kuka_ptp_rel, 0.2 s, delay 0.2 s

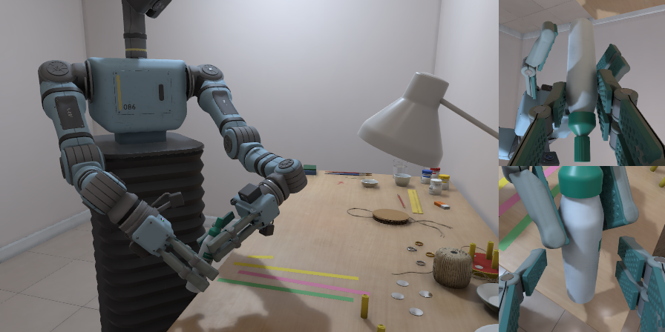R joints 45 -5 50 39 -76 100, 567 -12 838, 26 68 -68, 96 -24 14, 70. L joints 51 0 35 65 -79 -84, 564 11 885, 17 -88 -43, 97 23 -8, 30. Torso joints 322. Camera 1191 -236 1183, -87 45 -21, 46 89 0

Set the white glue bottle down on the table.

R: PTP_REL {A1 -1.17, A2 1.40, A3 5.25, A4 0.72, A5 -3.70, A6 1.98}
R: GRIP(74.4)
L: PTP_REL {A1 -0.01, A2 0.68, A3 3.24, A4 -4.50, A5 0.55, A6 6.56}
L: GRIP(25.8)
